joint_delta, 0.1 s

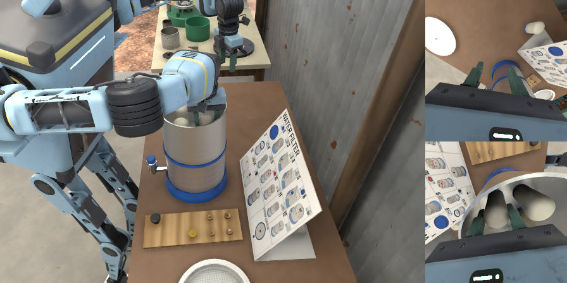R joints 112 -1 -106 87 -79 75 154, 407 75 303, 0 0 -100, -94 -35 0, 47. L joints 107 67 -90 113 93 -93 -90, 414 348 361, 0 0 -100, 70 -72 0, 55. Torso joints 497. Base. Camera 612 -654 962, -18 70 -69, 97 24 -1

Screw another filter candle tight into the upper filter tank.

R500501500502501495536491 L500501500501500500500500
